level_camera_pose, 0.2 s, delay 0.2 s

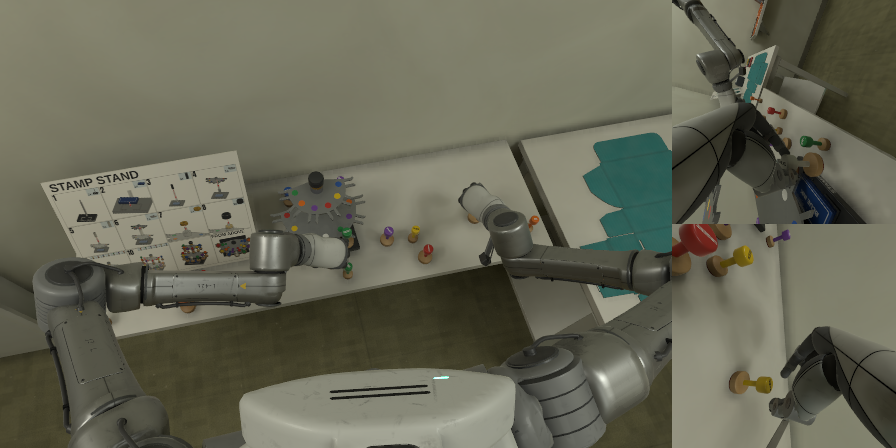R 368 1058 581, 46 76 45, -70 0 71, 19, tips 15 26 134, 16 75 135, 7 47 80, -11 43 71. L -10 1030 431, 4 88 47, -100 0 10, 9, tips 16 -33 134, 17 -67 136, 7 -48 68, -11 -46 60. Base. Camera 1144, 0 90 44, 100 0 0
R592765395546576545430500571019t500500500i500500500m500500500r500500500 L497758358504588547400500510009t500500500i500500500m500500500r500500500 B500500500

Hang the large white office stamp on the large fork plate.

R592764395546576545430500571019 L497757359504588547400500510000t501488496i501512496
